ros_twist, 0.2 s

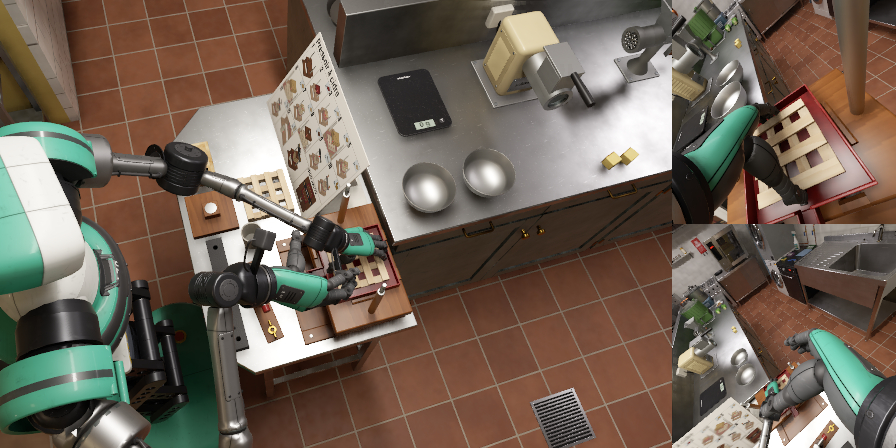R 451 -114 535, 55 62 -56, 65 -74 -18, 96, tips 15 -12 123, 21 106 124, 4 106 125, -13 107 122, -28 104 102. L 603 0 100, -1 -6 -100, -100 0 1, 96, tips 15 23 117, 21 -118 117, 4 -118 119, -12 -118 115, -28 -107 100. Base. Camera 287 -432 1424, 20 37 -90, 95 -30 9

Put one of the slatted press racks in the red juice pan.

right_twist: {linear: {x: 0.000, y: 0.000, z: 0.000}, angular: {x: 0.00, y: 0.00, z: 0.00}}
right_gripper: {position: 0.096}
right_thumb: {thumb_x: 0.000, thumb_y: 0.000, thumb_z: 0.000}
right_index: {index_x: 0.000, index_y: 0.000, index_z: 0.000}
right_middle: {middle_x: 0.000, middle_y: 0.000, middle_z: 0.000}
right_ring: {ring_x: 0.000, ring_y: 0.000, ring_z: 0.000}
right_little: {little_x: 0.000, little_y: 0.000, little_z: 0.000}
left_twist: {linear: {x: -0.001, y: 0.003, z: -0.014}, angular: {x: 0.00, y: 0.00, z: 0.00}}
left_gripper: {position: 0.096}
left_thumb: {thumb_x: 0.009, thumb_y: 0.010, thumb_z: -0.003}
left_index: {index_x: 0.001, index_y: -0.027, index_z: -0.011}
left_middle: {middle_x: -0.002, middle_y: -0.014, middle_z: -0.007}
left_ring: {ring_x: -0.002, ring_y: -0.005, ring_z: -0.003}
left_little: {little_x: 0.000, little_y: 0.000, little_z: 0.000}
cmd_vel: {linear: {x: 0.000, y: 0.000}, angular: {z: 0.00}}
